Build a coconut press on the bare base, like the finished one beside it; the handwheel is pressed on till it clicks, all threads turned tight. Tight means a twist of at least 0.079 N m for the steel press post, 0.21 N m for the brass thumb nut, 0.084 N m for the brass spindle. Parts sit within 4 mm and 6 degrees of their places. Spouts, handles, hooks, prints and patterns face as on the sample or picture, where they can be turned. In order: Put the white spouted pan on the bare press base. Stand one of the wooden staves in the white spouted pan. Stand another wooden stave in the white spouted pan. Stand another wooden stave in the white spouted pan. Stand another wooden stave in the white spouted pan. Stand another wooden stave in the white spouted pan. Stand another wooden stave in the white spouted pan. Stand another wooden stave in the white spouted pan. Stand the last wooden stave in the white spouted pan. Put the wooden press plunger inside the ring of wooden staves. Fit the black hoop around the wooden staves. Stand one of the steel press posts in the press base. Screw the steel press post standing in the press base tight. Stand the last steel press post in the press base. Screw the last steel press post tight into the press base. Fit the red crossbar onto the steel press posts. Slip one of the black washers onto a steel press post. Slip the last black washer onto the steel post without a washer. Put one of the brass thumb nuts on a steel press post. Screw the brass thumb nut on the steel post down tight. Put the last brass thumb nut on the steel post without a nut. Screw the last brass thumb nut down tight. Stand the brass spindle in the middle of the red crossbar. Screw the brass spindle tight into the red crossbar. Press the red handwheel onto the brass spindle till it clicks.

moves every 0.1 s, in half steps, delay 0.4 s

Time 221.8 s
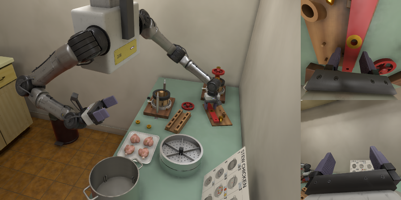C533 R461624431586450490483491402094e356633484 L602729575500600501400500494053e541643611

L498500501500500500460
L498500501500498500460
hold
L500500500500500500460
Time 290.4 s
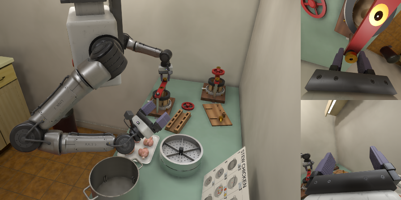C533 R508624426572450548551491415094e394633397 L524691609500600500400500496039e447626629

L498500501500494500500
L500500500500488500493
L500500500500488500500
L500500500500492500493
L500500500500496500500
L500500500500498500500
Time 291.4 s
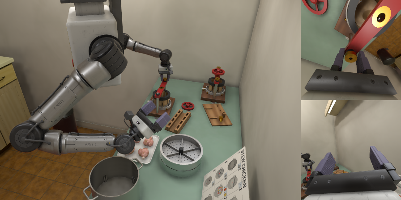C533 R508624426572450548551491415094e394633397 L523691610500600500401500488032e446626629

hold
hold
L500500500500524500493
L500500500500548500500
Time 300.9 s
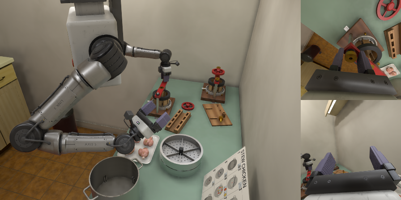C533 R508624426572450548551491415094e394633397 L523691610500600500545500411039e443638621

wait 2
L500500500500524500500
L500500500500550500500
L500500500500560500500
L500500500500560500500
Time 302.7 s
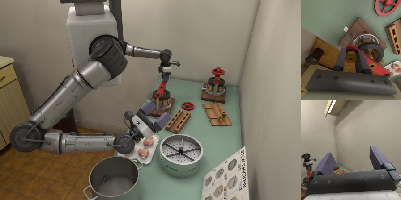C533 R508624426572450548551491415094e394633397 L524691609500600500517500401029e443636623

hold
L500500500500504500510
L500500500500504500509
hold
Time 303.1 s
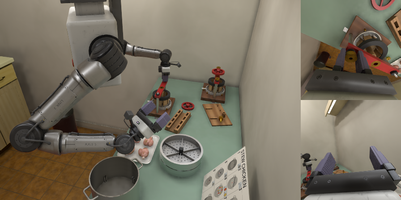C533 R508624426572450548551491415094e394633397 L523691609500600500506500400030e443635623

hold
hold
hold
hold
hold
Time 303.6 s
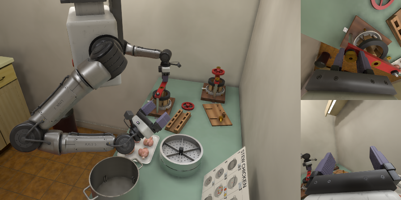C533 R508624426572450548551491415094e394633397 L523691609500600500505500400039e444635623

L500476500
L500448500500500500510
L499424496500498500500
L494416481500492500500
L484446448500480500500
L470488417500468500500
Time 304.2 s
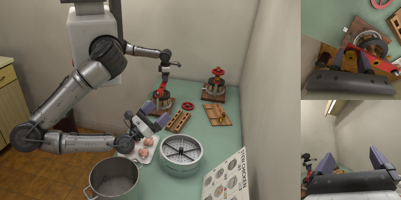C533 R508624425572451548551491415094e394633397 L523687609500600500504500400039e443633625

L464512398498464501500
L466518397498462501500
L467522401500462500500
L467528401500464500500
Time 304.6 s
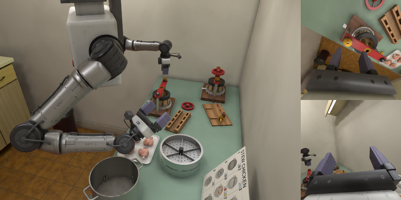C533 R508625426572450548551491415094e394633397 L521673602500600500515500401049e442632625

L466530400498464501500
L466532400500462500500
L467536401500462500500
L468540403500464500500
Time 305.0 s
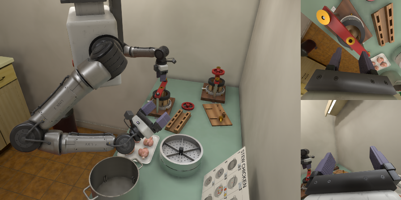C533 R508624426572450548551491415094e394633397 L513678580500600500542500409049e442643617

L467544404500464500500
L468548406500464500500
L471556412500466500500
L473566417500470500500
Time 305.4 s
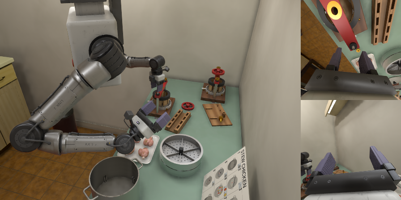C533 R508624426572450548551491414094e394633397 L506685558500600500566500425049e440656602

L476580436500476500500e474524446
L483592456500484500500
L493600480499492498500
L496600493
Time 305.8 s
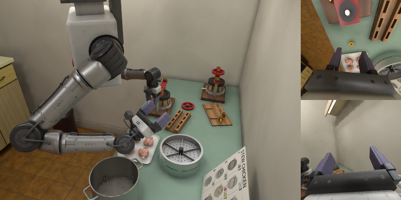C533 R508624426572450548551491414094e394633397 L499697538500600500583500445049e435666585

L498582501
L501554502
L501528502
hold
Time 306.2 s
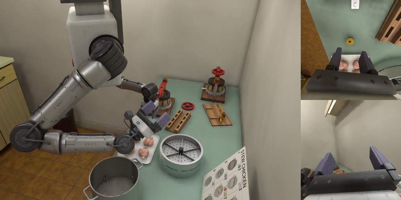C533 R508624426572450548551491415094e394633397 L496717529500600500589500454049e431669578

hold
hold
L496516501
L494532502501502502500e504500502
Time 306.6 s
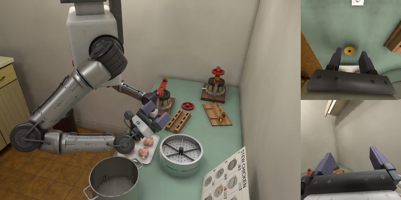C533 R508624426572450548551491415094e394633397 L496728529500600500589500454049e431669576

L496534501
L501524502
L500512500
L499504498
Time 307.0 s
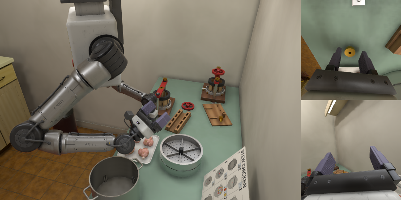C533 R508625426572451548551491415094e394633397 L495731530500600500588500453049e431669576

hold
L500500500500500500460
L500500500500500500460
L500500500500500500460
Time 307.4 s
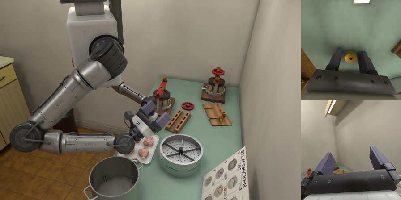C533 R508624426572450548551491415094e394633397 L495735530500600501588501453049e431669576

hold
L500500500500500500461
hold
hold
hold
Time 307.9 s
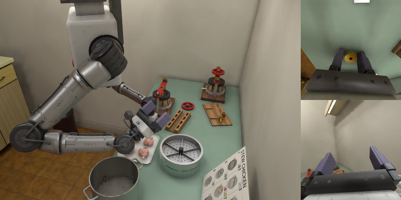C533 R508624426572450548551491415094e394633397 L495735530500600501588500453031e431669576

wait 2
L500478500
L501454502
L502430506
L505412512
L510404523e509488532
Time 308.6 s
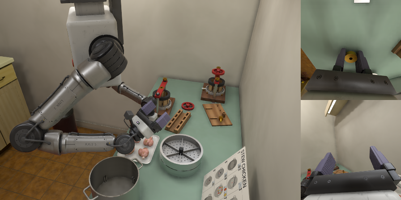C533 R508624425572450548551491415094e394633397 L495733530500600501588500453030e431669576

L515406532e517486538
L520410544
L522416550
L526420557
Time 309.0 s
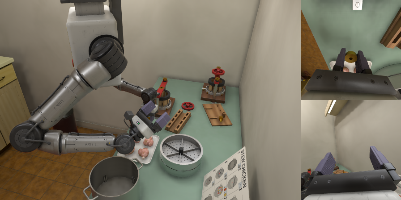C533 R508624425572451548551491415094e394633397 L496715532500600500588500453030e431667581

L528424563
L531428566e534466558
L531436569500500500500e543446582
L531454572e538436589
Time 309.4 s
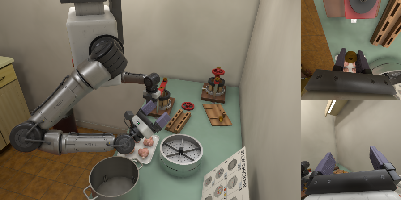C533 R508624425572450548551491415094e394633397 L501696543500600500588500453030e435664589

L525476563e526440576
L516506537e509466540
L505528512e497494508
L499526498
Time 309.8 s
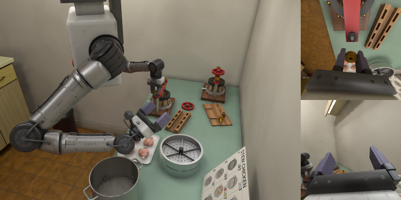C533 R508625426572450548551491415094e394633397 L508683558500600501588500453030e443654605

hold
hold
hold
hold
